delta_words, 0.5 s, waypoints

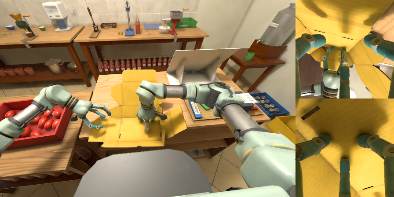R -4 545 323, -1 100 -1, -85 -2 -52, 46, tips 0 -34 148, 27 16 148, -25 14 147. L -232 506 325, 72 69 -6, -45 53 72, 66, tips 0 41 146, 35 -21 146, -36 -21 147. Base. Camera 1414, 0 73 68, 100 0 0

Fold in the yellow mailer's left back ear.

R right 6 down 18 near 4 tipaway 1 tipright 1 open 3t500503499i506500501m499500500 L left 2 near 2 open 1t500499500i500500500m500500500 B500500500
